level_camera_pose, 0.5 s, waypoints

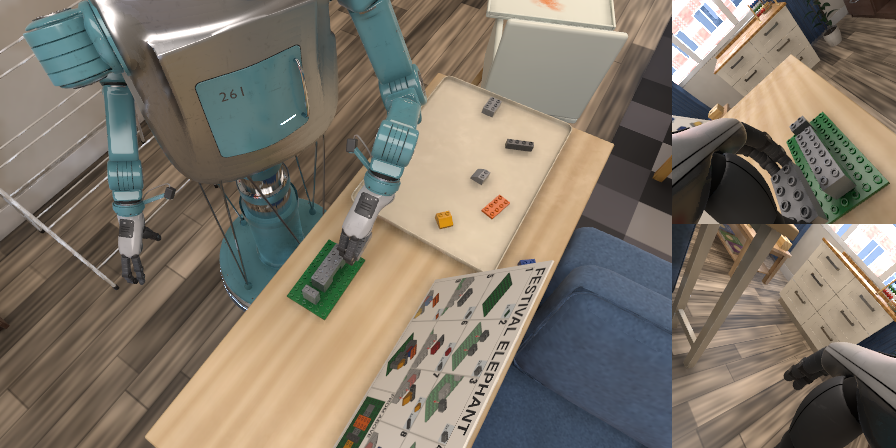R -483 963 488, 0 100 0, -17 0 -98, 96, tips 15 -12 123, 21 106 124, 4 106 125. L 22 786 431, 0 100 1, 48 -1 88, 58, tips 15 -11 124, 24 -83 125, 6 -84 125. Base. Camera 1658, -2 86 51, 100 3 0
R379741372500600500483500402096t500500500i500500500m500500500 L506697358500600501548499588058t500500500i500500500m500500500 B500500500

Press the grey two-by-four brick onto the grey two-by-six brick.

L485700341499600502554499584043t502473495i499515499m500514497
